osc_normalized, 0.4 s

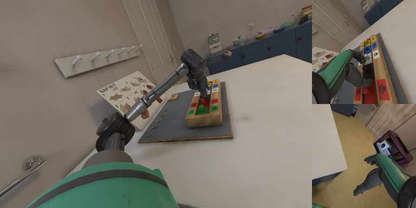R 475 -43 259, 0 0 -100, 100 0 0, 96, tips 15 -12 123, 21 106 124, 4 106 125, -13 107 122, -28 104 102. L 539 577 74, 10 21 -97, -49 -84 -23, 60, tips 15 -6 124, 24 -81 126, 7 -82 125, -10 -41 61, -21 -39 56. Base. Head 72 11. Camera 217 89 291, 20 93 -30, 87 -31 -38

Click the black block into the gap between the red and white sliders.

[0.000, 0.000, 0.000, 0.000, 0.000, 0.000, -1.00, 0.000, 0.000, 0.000, 0.000, 0.000, 0.000, 0.000, 0.000, 0.000, 0.000, 0.000, 0.000, 0.000, 0.000, 0.000, -0.001, -0.003, 0.296, 0.000, 0.000, 0.000, -0.28, 0.001, -0.080, 0.017, 0.000, -0.002, 0.007, 0.000, 0.000, 0.000, 0.000, -0.006, 0.027, -0.002, 0.001, 0.008, 0.000, 0.000, 0.000, 0.000, 0.000]
